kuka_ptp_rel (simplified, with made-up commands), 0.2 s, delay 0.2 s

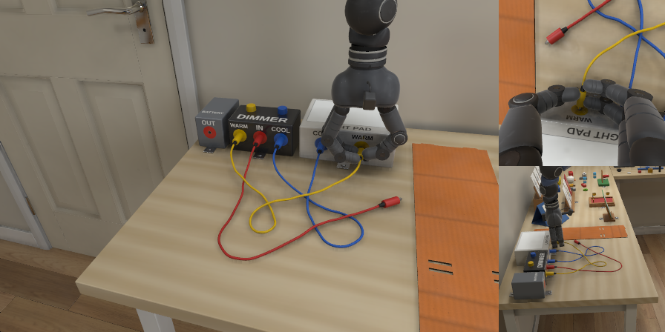R joints 105 18 -126 79 -65 20 42, 883 -140 795, -6 -5 -100, -31 95 -3, 4, tips 0 -14 158, 15 11 160, -15 13 160. Torso joints 613. Camera 269 -295 1191, 70 46 -55, 51 -86 -7

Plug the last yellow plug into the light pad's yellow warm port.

PTP_REL {A1 -0.27, A2 -0.59, A3 -0.08, A4 -1.37, A5 -0.12, A6 0.49, A7 -0.65}
GRIP(0.0)
